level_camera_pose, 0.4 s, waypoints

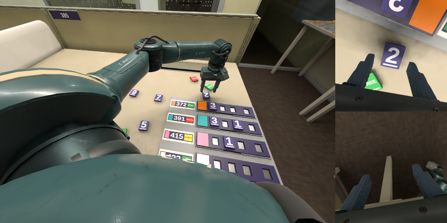R 570 346 110, 1 100 0, -18 0 -98, 72. L 217 410 504, 1 100 0, -100 1 4, 57. Base. Head 42 49. Camera 457, 0 76 65, 100 0 0
R642587278501600500482500402072 L554602376501600500400501504057 B500500500 E500500

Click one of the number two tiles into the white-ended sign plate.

L554610376501600500400501505057 E499500
